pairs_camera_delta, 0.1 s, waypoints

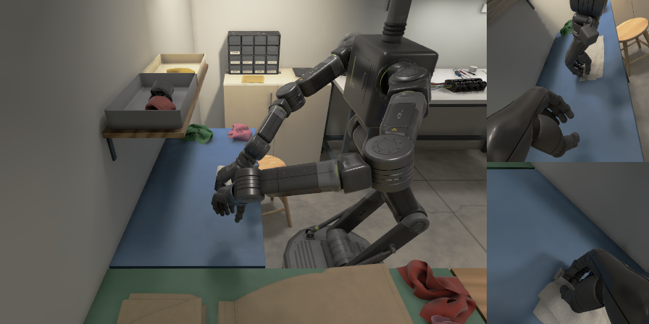R -58 124 1128, -1 84 55, -100 3 -7, 1, tips 16 43 121, 21 59 125, 4 59 124, -13 55 122, -27 58 110. L -29 157 903, -2 81 58, 51 51 -69, 25, tips 15 -27 124, 21 -66 126, 4 -67 125, -13 -67 122, -27 -69 109. Base. Camera 1538, 0 -84 -55

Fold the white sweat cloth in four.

R: position x=+1 y=-8 z=-5 rotation rx=+0.0 ry=+0.1 rz=-0.1 grip=-1 thumb thumb_x=+0 thumb_y=+5 thumb_z=-2 index index_x=+0 index_y=-6 index_z=-2 middle middle_x=+0 middle_y=-2 middle_z=-1 ring ring_x=+0 ring_y=+0 ring_z=+0 little little_x=+0 little_y=+0 little_z=+0 | L: position x=+0 y=+0 z=+0 rotation rx=+0.2 ry=-0.7 rz=-0.1 grip=+1 thumb thumb_x=+0 thumb_y=-2 thumb_z=+0 index index_x=+0 index_y=+0 index_z=+0 middle middle_x=+0 middle_y=+2 middle_z=+0 ring ring_x=+0 ring_y=+0 ring_z=+0 little little_x=+0 little_y=+2 little_z=+0 | base forward=+0 left=+0 turn_left=+0.0
